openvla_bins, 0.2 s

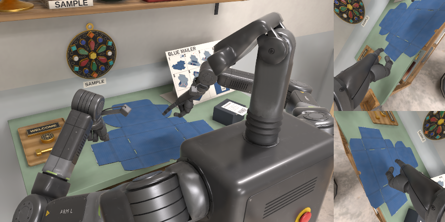R 82 35 1195, 16 89 43, -87 -9 49, 0, tips 39 83 86, 27 144 97, 5 40 64, -10 37 58, -21 37 55. L -222 125 982, -5 93 36, 14 36 -92, 0, tips 39 -83 86, 27 -143 97, 5 -40 64, -10 -37 59, -21 -38 54. Base. Camera 1569, 4 -86 -51

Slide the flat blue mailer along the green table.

147 106 156 123 104 103 0 128 128 128 128 128 128 128 128 128 128 128 128 128 128 128 144 111 160 117 152 140 0 128 128 128 128 128 128 128 128 128 128 128 128 128 128 128 128 128 128
